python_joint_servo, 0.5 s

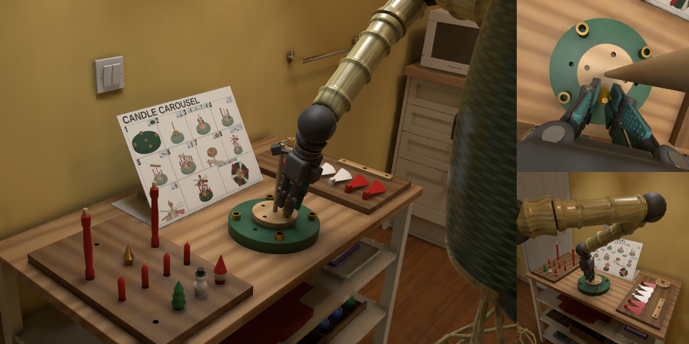R joints 101 57 40 126 49 57 -81, 568 -314 99, 25 -11 -96, -25 -97 4, 19. Torso joints 837. Base. Camera 143 893 752, 36 -84 -41, -91 -41 6
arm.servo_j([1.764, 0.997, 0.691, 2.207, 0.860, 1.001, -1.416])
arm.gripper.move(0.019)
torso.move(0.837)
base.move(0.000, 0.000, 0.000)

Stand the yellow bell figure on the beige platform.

arm.servo_j([1.738, 0.995, 0.691, 2.209, 0.795, 1.005, -1.373])
arm.gripper.move(0.000)
